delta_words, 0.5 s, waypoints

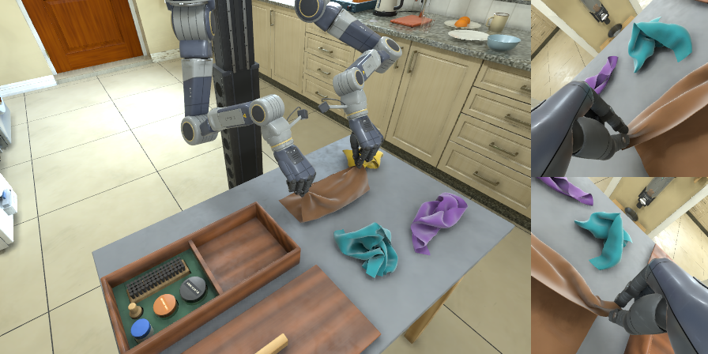R 79 554 587, 0 100 0, 64 0 -76, 0, tips 13 41 125, 17 52 126, 6 45 63, -10 42 56, -22 41 51. L 264 552 705, 0 100 0, -46 0 89, 0, tips 12 -40 125, 16 -53 126, 6 -45 63, -10 -43 56, -22 -42 51. Base. Camera 654, -2 65 76, 100 3 0

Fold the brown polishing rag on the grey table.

R left 17 down 22 away 32 tipaway 0t503520493i503482492m500499500r500500500l501500500 L left 17 down 22 away 31 tipaway 0t505480493i504520492m500501501r500500500l501500500 B500500500
